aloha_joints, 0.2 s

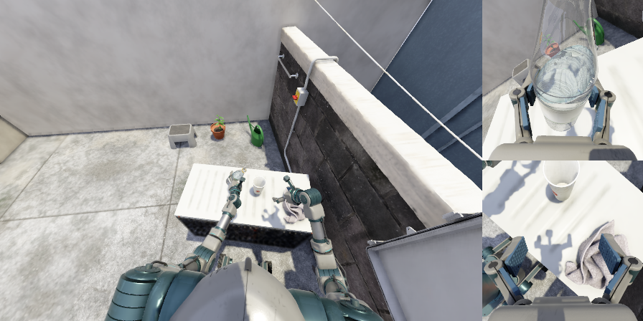R joints 18 18 -13 114 37 -90 -18, 504 -150 849, 42 40 -82, 69 -72 0, 96. L joints 17 -7 -14 69 -67 -23 35, 655 122 746, 96 11 -26, -4 -86 -52, 62. Torso joints 358. Base. Head 8 52. Camera 85 9 1655, 61 9 -79, 14 -99 0
[0.291, -0.122, -0.237, 1.206, -1.170, -0.407, 0.617, 0.64, 0.315, 0.308, -0.222, 1.987, 0.638, -1.573, -0.318, 1.00, 0.358, 0.000, 0.000, 0.000, 0.139, 0.908]

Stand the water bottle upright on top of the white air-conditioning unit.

[0.283, -0.098, -0.217, 1.234, -0.997, -0.361, 0.611, 0.62, 0.314, 0.308, -0.222, 1.988, 0.638, -1.573, -0.318, 1.00, 0.358, 0.000, 0.000, 0.000, 0.139, 0.908]
